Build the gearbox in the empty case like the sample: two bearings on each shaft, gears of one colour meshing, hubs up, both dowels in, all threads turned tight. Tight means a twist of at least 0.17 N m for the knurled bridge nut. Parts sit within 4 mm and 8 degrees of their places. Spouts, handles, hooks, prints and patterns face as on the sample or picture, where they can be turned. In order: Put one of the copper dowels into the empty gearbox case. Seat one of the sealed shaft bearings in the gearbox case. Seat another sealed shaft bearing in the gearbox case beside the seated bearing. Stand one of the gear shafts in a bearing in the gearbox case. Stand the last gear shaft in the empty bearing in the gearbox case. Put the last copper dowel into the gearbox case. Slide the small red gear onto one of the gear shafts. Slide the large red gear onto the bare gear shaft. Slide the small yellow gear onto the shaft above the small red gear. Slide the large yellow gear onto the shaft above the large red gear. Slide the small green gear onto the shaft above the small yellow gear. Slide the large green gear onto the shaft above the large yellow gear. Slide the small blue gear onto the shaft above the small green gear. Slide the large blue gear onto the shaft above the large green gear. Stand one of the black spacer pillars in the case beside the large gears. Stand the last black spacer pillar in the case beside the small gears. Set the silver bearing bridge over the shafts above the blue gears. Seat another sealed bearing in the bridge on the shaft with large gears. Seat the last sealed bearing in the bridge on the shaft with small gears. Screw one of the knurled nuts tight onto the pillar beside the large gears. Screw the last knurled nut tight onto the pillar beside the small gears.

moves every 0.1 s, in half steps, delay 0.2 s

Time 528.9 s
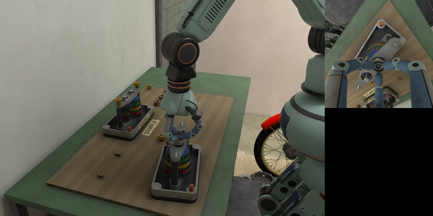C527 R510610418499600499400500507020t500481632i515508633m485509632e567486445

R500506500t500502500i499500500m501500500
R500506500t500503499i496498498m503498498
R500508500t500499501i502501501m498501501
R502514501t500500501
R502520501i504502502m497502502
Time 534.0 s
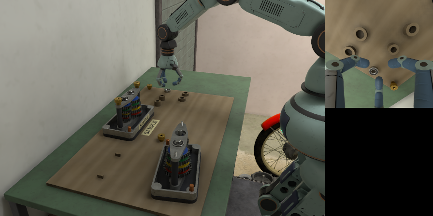C527 R506632573500600499402500519044t500470632i526515632m474515632e562526524

R498510538
hold
hold
hold
hold
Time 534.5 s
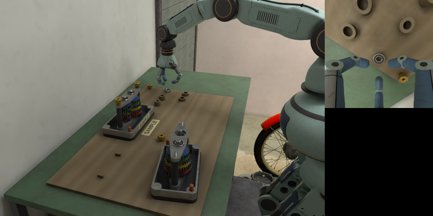C527 R506634583500600499402500520044t500470632i526515632m474515632e563536528

hold
R500524500500502500500
R500548500502504501500
R500552500
R500538500
R500522500
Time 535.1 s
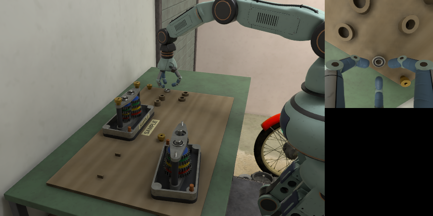C527 R505642583499600500402499521044t500470632i526515632m474515632e563541529

hold
hold
R500500500
Rt500503500i496498500m504497500
hold
Rt500506500i496498500m504497500
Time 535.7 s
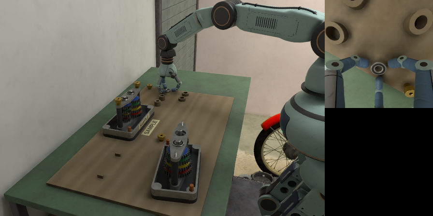C527 R505645583499600500402499521044t500470632i526515632m474515632e563543529

Ri496498500m504498500
Rt500504500i496498500m504498500
Rt500503500i496498500m504498500
Rt500500501i501500500m504498500
Rt500505497i490494494m510495494
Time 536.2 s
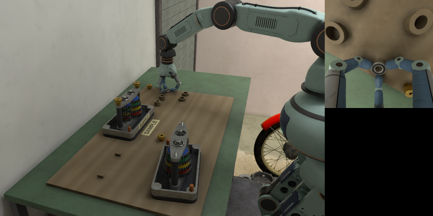C527 R505645583499600500402499521030t500476632i520512633m480511633e563543529

Rt500513491i481489485m519489485
Rt500515490i479488484m519489484
R500498500t500513492i481490487m517490487
R501490496
R500476489
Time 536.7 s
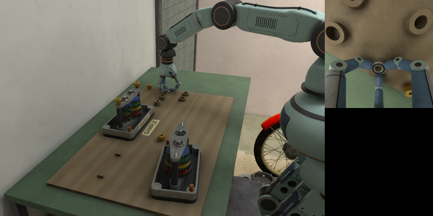C527 R505645583499600500402499521027t500477632i519511632m482510632e563543529

R500460472
R502450451
R504448429
R505450410499498497500t500515490i480488484m520489484
R504454401t500516489i478488483m521488483
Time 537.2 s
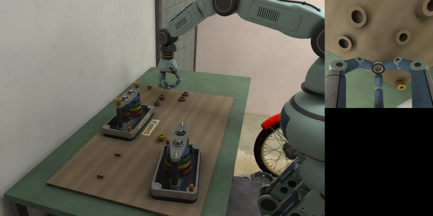C527 R506635572499600501402499521027t500477632i519511632m482510632e562525523

R503458398t500518488i477487481m522487481
R504462399t500518487i476486480m523487480
R504466399i476486479m524486479
R503468396t500519486i475486479
R503470396
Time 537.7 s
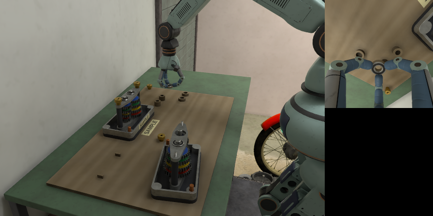C527 R507623544499600501402499521027t500477632i519511632m482510632e563503508

R505470397
R505472397498498499500
R503474396
R503474396
R503476396
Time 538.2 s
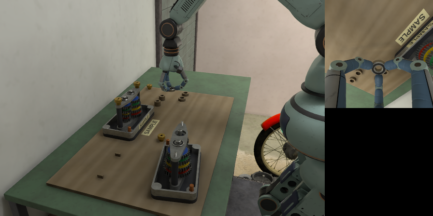C527 R508615516500600501402499520027t500477632i519511632m482510632e565490493

R503476396
R503476396
R505478397
R506480395499498497500
R504480394
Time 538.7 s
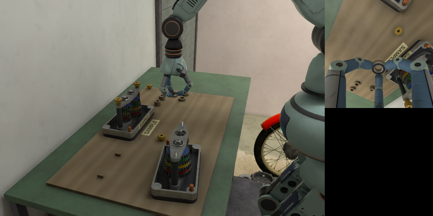C527 R510609487500600500402500520027t500477632i519511632m482510632e569482478

R503482396
R503482396
R504484394
R504488394
R502494394
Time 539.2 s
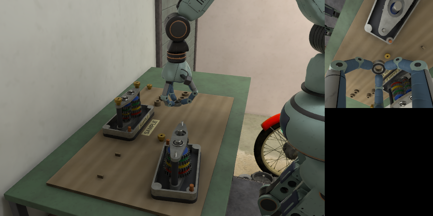C527 R511604458501600500402501519027t500477632i519511632m482510632e571479464

R503502398
R503516420500498500500
R503526448
R502518473
R501506492
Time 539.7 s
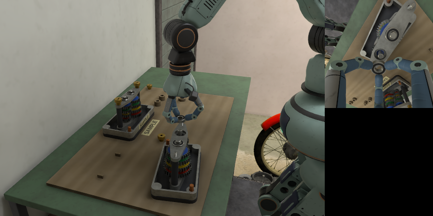C527 R512607433501600501402501518027t500477632i519511632m482510632e570482453

hold
hold
R499510502496500500500
R497522503494500500500
R497524503
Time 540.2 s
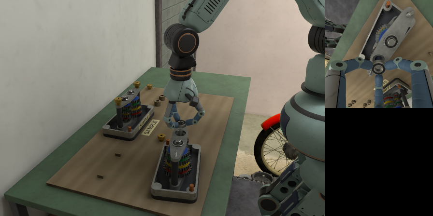C527 R512608433501600499402501518027t500477632i519511632m482510632e569482453

R500518500
R503512499
R503506499
hold
hold
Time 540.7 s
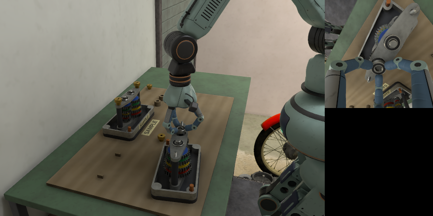C527 R512612433501600498402501518027t500478632i519511632m482511632e567484453

Rt500515491i481488486m519488486
R500500500t500505497i493495496m507495496
R500498500t500499500i501500500m499500500
R500496500t500497500i503502500m497502500
R500488500t500495500i504503500m496503500
R500480500
R500486500501500503500t500498500m497502500
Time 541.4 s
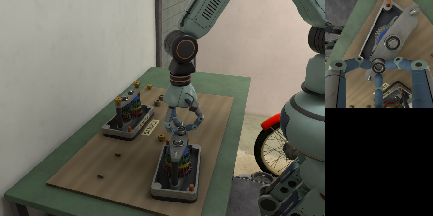C527 R512611433501600498402501518032t500475632i521512632m480512632e567484453

hold
R500500500
hold
Rt500506500i495497500m505497500
R501502498i492495500m509495500
R501504498t500505500i496498500m504497500
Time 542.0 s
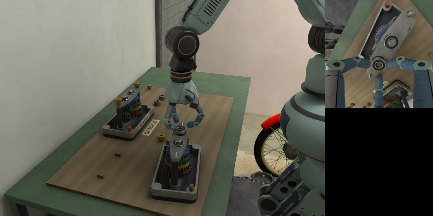C527 R512609433500600498402500518037t500473632i523513632m477514632e569483453

R501504498502498501500t500503500i496498500m504497500
R501504498t500502500i497498500m502498500
R501504498502500501500t500503500
R500504500t500504500
R500504500t500503499i496498498m505498498
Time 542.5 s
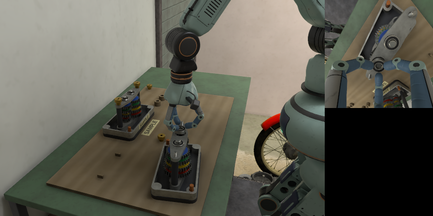C527 R512610432499600499402500518021t500480632i515509632m484509632e568483452

R500506500t500502500i500500501m501500500
R500508500t500502498i496498497m505498497
R500508500t500500501i501501501m498501501
R502512501i502501501
R502518501m496502503
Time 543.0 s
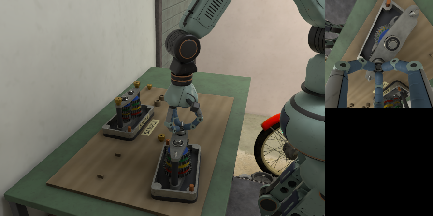C527 R512611432499600499402499518013t500484631i512507631m488507630e568484452

R499522502i503502503
R499522502i503502502
R502520501m497501502
R502526501t500498502i503502502
R502530501t500498503i503502503m497501503
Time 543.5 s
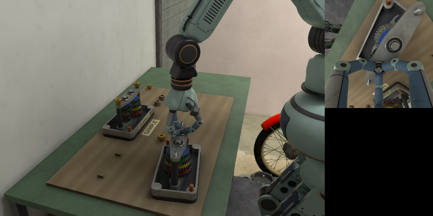C527 R512614432499600499402499518015t500484631i514508631m486508631e566485452

R502534501t500499502i500500502m500500502
Rt500502500i496497499m504497499
Rt500506498i491495496m508495496
Rt500509497i488493493m511493493
Rm511494495
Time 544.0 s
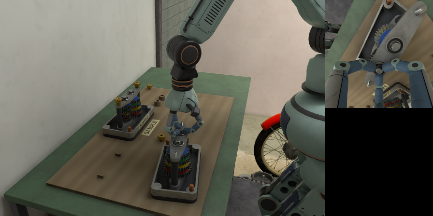C527 R513615432498600499402499518013t500485628i512507628m488508628e566486451

R502526501t500504500i493496497m508496497
R502514501t500501500i497498499m503498499
R502504501t500499500i501500500m499500500
R502500501t500496500i503501500m497501500
R501496503t500494501i505503500m495503500
R498476506500498500500t500489503i510506503m490506503
